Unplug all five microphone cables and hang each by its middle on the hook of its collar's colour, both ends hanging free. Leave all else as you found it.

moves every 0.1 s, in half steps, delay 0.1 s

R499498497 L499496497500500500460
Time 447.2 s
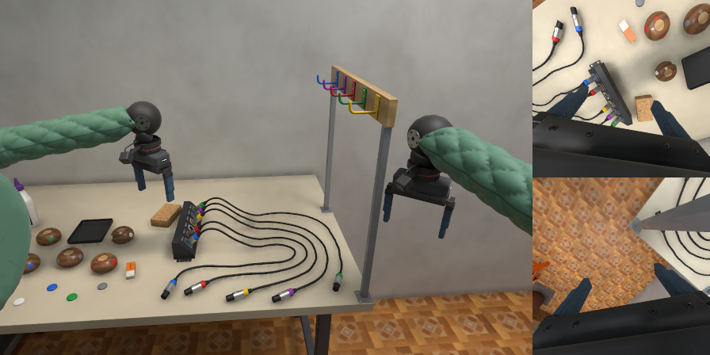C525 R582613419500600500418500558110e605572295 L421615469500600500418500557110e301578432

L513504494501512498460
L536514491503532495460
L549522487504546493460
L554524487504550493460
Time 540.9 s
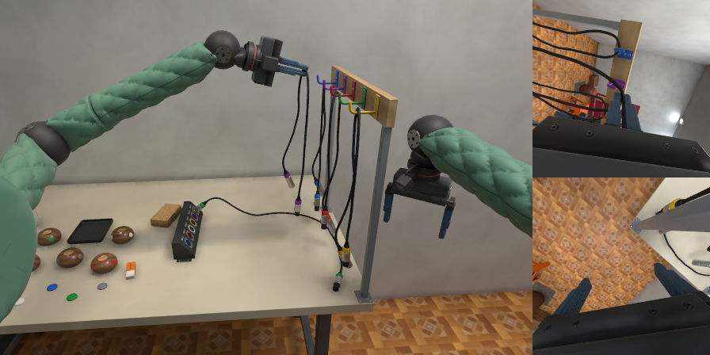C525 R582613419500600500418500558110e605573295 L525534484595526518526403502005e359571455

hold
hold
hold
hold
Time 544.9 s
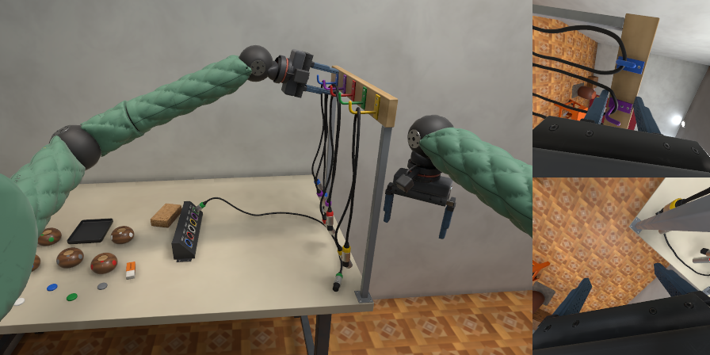C525 R582613419500600500418500558110e605573295 L545543491595525518526403501045e377574457

hold
L476496493
L451496488e468504500
L432496486
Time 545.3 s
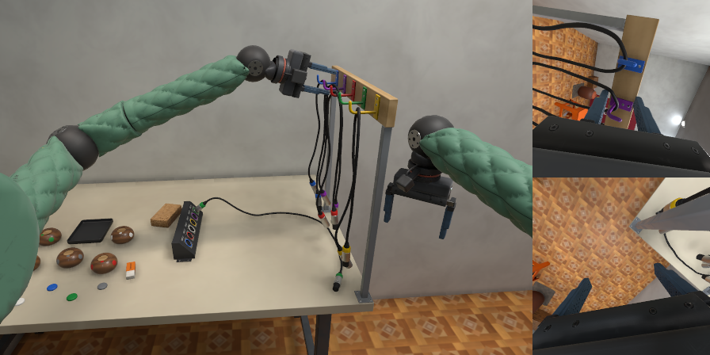C525 R582613419500600500418500558110e605573295 L542543490595525518526403501045e375574457

R497496498 L423496485
L422504487497498501500
L420510490495496504483
L420520495491492507500
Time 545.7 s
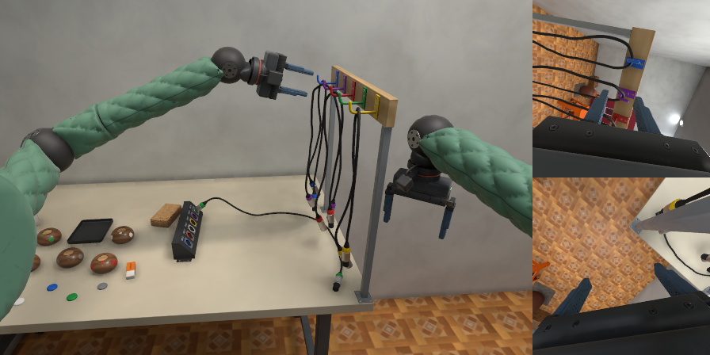C525 R582613419500600500418500558110e605573295 L526544488595526519526403503045e360576455

L420532502486488508500e442508489
L417552512479482513500e441504486
L413570521473474519500
L413580526469470521500
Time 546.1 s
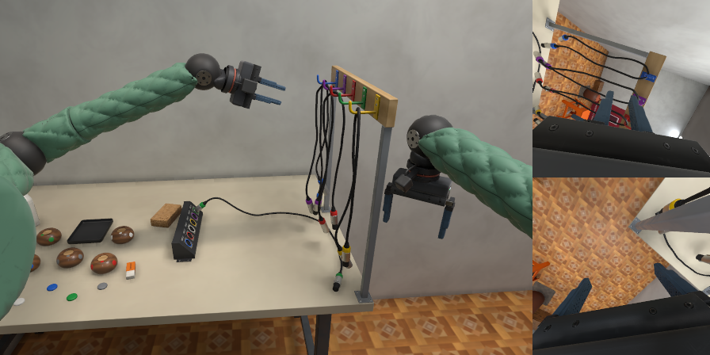C525 R582613419500600500418500558110e605573295 L508553490590536526532407518028e344577452

L415582527466468522500
L415582527466468522500e465508489
L413582526466468522500e468502488
L414578524466468522500
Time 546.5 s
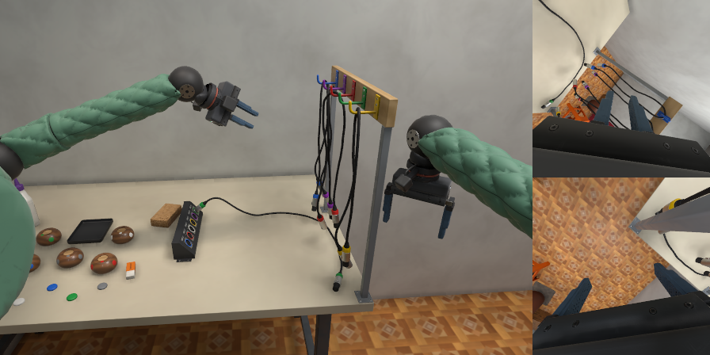C525 R582613419500600500418500558110e605573295 L488573496575557534537421549028e331579448

L415580522464466523500
L412582523464466523500
L412582523465466524500
L411580522465468524500e490508497
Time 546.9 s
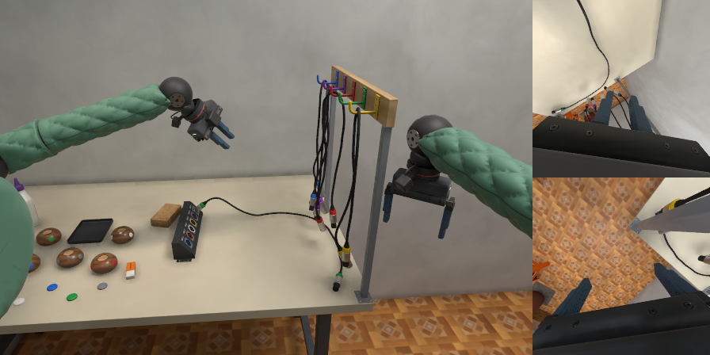C525 R582613419500600500418500558110e605573295 L469591502555577533532445577028e323580445

L414576519466468522500e490508497
L413578518466468522500e492512498
L420580518468470523500e499516502
L431580515470472520500e510514506
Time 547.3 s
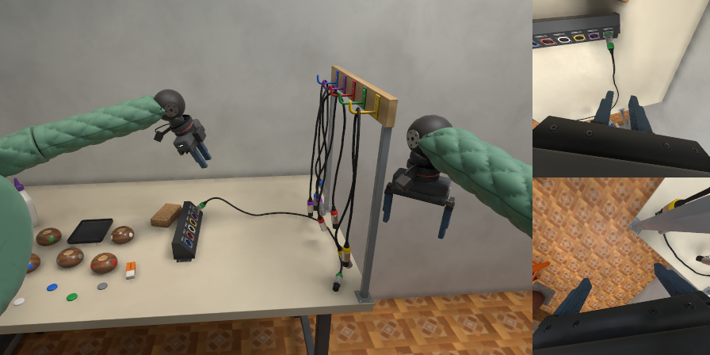C525 R582613419500600500418500558110e605573295 L449609507535591521518471594028e318583443

L448582509471474518500
L470580503477476516500
L491576499480480514500
L500568496484484511500
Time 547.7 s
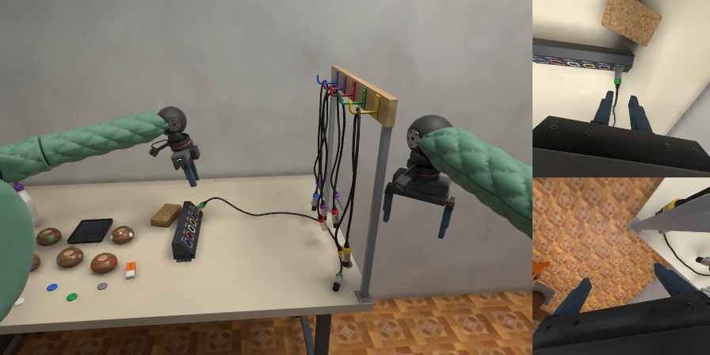C525 R582613419500600500418500558110e605574295 L440628509519598507501492600028e318586443

L506552494488488509500e534512517
L505526496e525506512
Le520500509
L499496497500500500500
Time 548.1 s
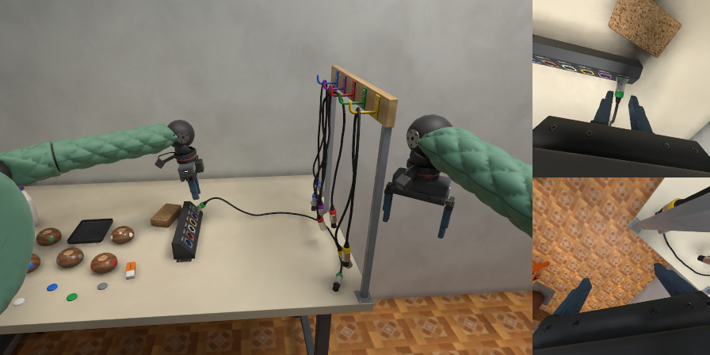C525 R582613419500600500418500558110e605573295 L440639509514599501494500600028e322588446

hold
hold
hold
hold
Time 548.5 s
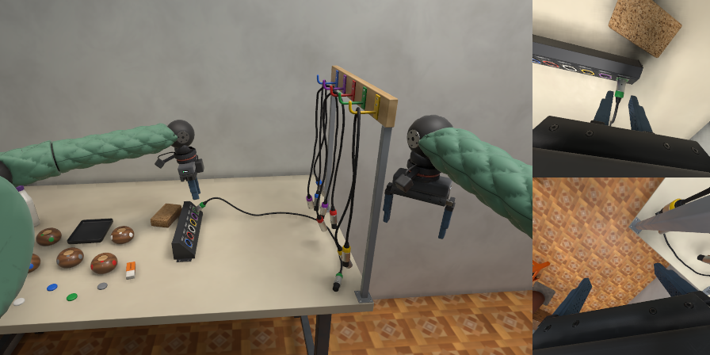C525 R582613419500600500418500558110e605573295 L440638509514599501494500600028e322588446

L504518498
L508538498
L508544498
L506536497
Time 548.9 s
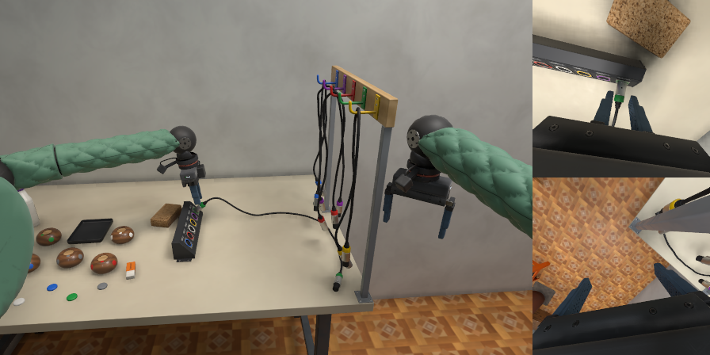C525 R582613419500600500418500558110e605574295 L441643509514599501494500600028e323590446

L506532497
L505526499
L502514497
hold
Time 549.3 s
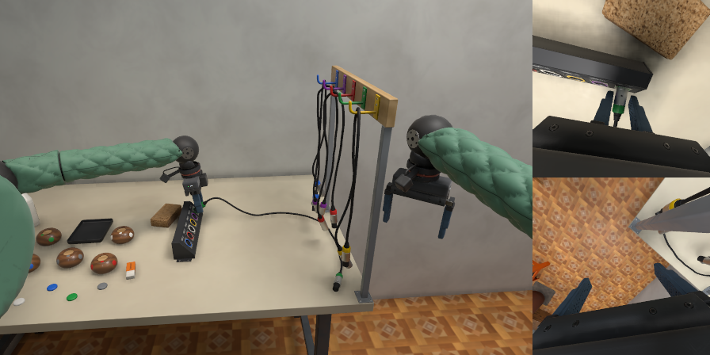C525 R582613419500600500418500558110e605573295 L443652509514599501494500600028e324593447

hold
L501496498500500500472
L501496498
hold
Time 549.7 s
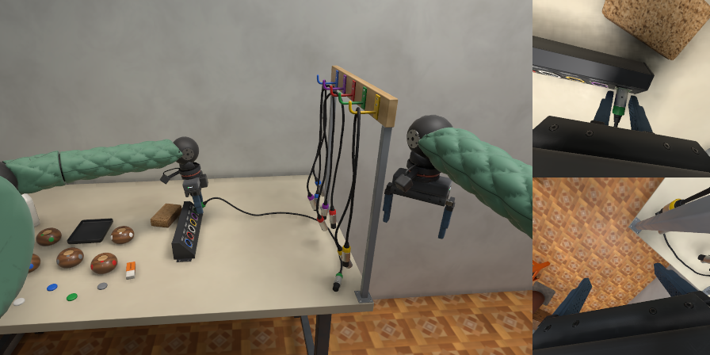C525 R582613419500600500418500558110e605573295 L443652509514599500494500600020e324593447

hold
hold
hold
L513484501
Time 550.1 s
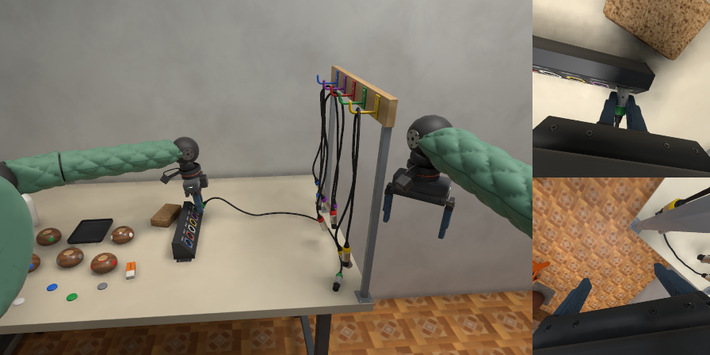C525 R582613419500600500418500558110e605574295 L443652509514599500494501600017e324593447

L525474501
L537464501e539488516
L535464495e536488514
L524476475501498503500e526494511
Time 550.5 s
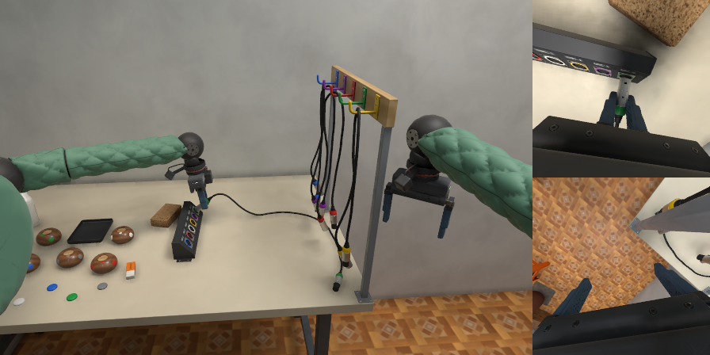C525 R581613419500600500418500558110e605573295 L447648509514599500494501600017e328591448

L514484453499494506500e518496506
L506490427498490508500e510494503
L503496404496486511500e502502501
R501492498 L502494394495486513500e503496502
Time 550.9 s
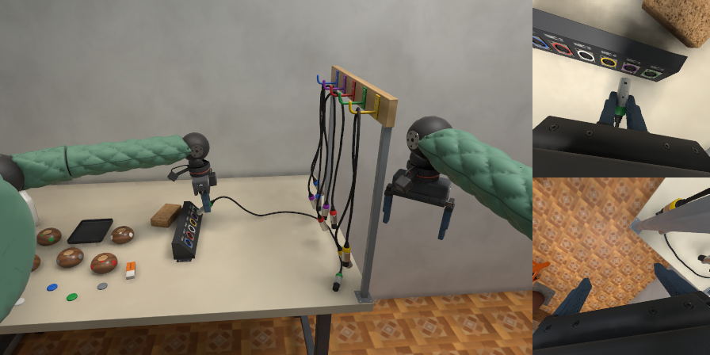C525 R582613419500600500418500558110e605574295 L451645497509600500488501599017e329589448

L501498387495486513500e510498503
L501498387495486513500e510496503
L501498387495486513500e513498505
L501498392495486513500e523498509
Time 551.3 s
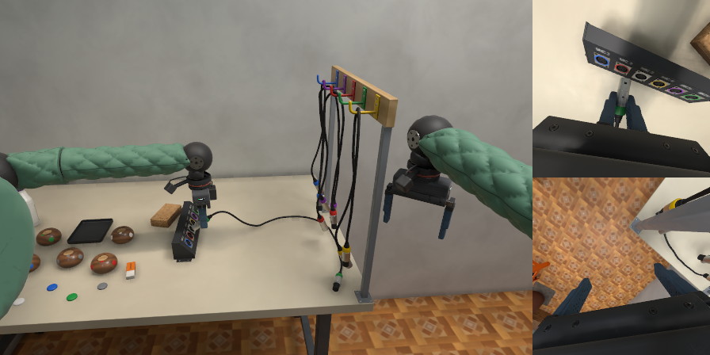C525 R582613419500600500418500558110e605574295 L451645474500600498478502597017e327588448

L500500389494486515500e524494510
L495502393494484515500
L490504394494480518500
L477514408492478521500
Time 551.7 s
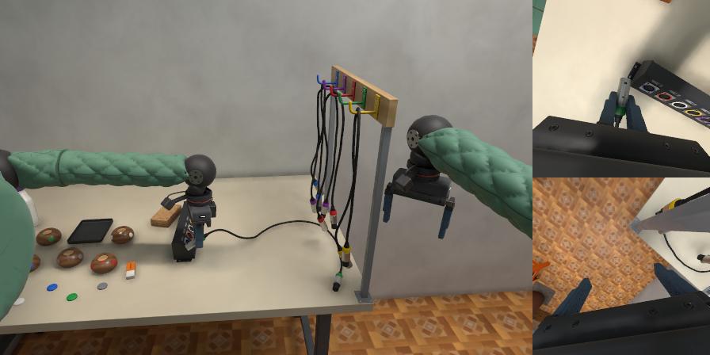C525 R582613419500600500418500558110e605574295 L450646450489599494466502594017e329586448

L469524419492478521500
L465534440493482517500e507512504
L467538462496488511500e497512501
L470538476498492508500
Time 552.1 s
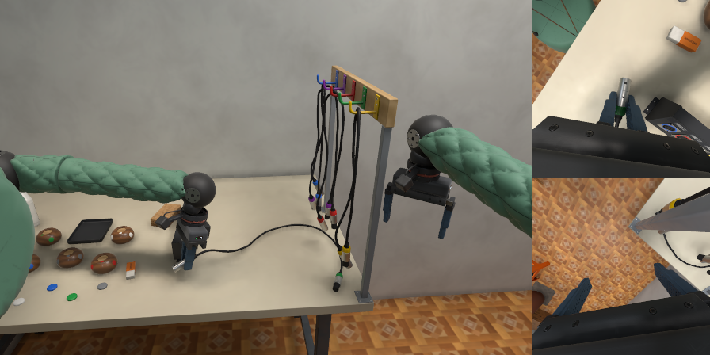C525 R582613419500600500418500558110e605573295 L443653435478597487452501588017e330588449

L477530484497494505511
L487516490
hold
hold
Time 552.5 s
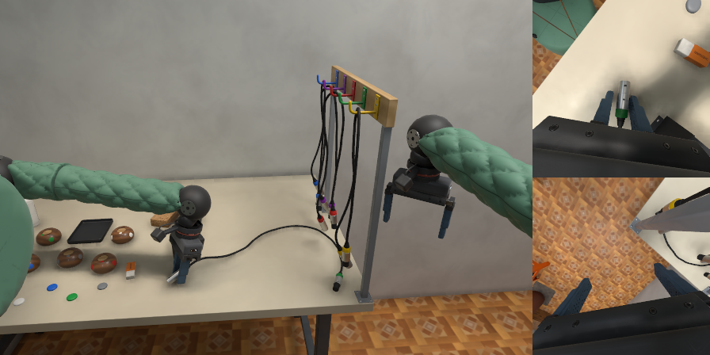C525 R582613419500600500418500558110e605573295 L439659433475596485449501586028e328590448

hold
hold
L499496497
hold
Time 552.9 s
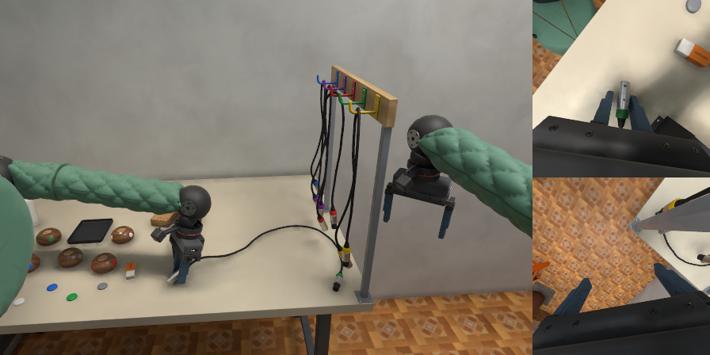C525 R582613419500600500418500558110e605573295 L439659433475596485449501586028e328590448

L502496497
hold
hold
hold
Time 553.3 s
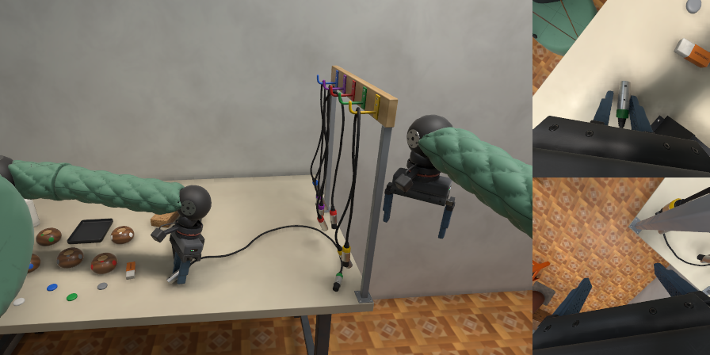C525 R582613419500600500418500558110e605573295 L439659432475596485449501586028e328590448

hold
hold
hold
hold
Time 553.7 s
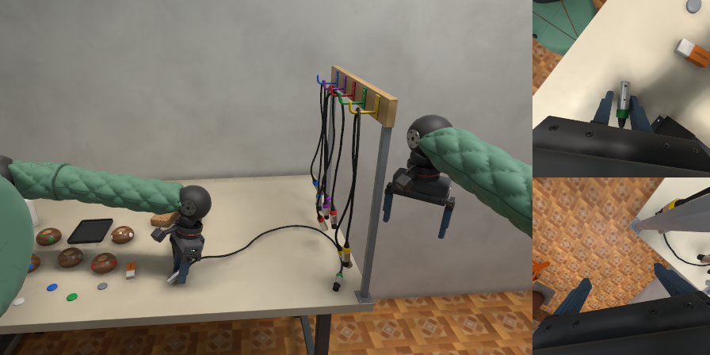C525 R582613419500600500418500558110e605573295 L439659432475596485449501586028e328590448

L502492497
L508468498
L520442502
L539434516504502498500
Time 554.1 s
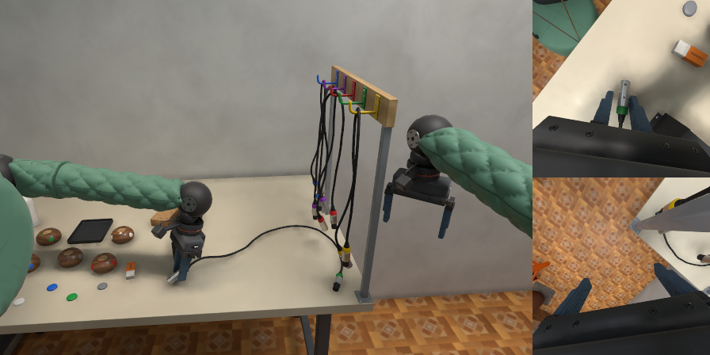C525 R582613419500600500418500558110e605573295 L440654433475596485449501586028e328590448

L554442534503502495500e553474517
L570466555504504493500e562480520
L579488567505506491500
L586498576505506491500
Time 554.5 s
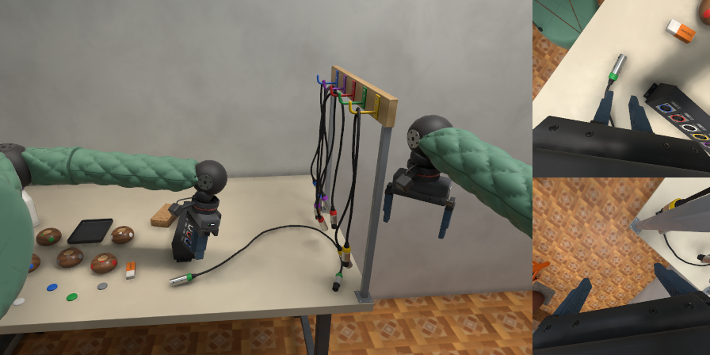C525 R582613419500600500418500558110e605574295 L451645440478597487451501587028e337584451

L584498575506506490500
L586498576506506490500e579502519
L585498573506506490500e579498516
L585498573506506490500e580506514
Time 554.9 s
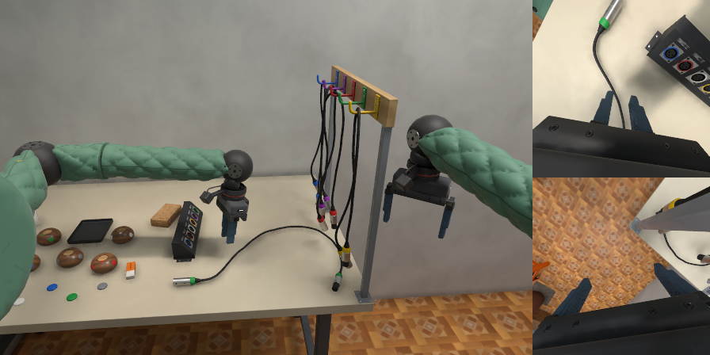C525 R582613419500600500418500558110e605573295 L472645459485598491455501589028e353584455

L586498576507506488500e585512513
L583498576507506488500e584510510
L585498577507506488500e588508508
L582498574506506490500
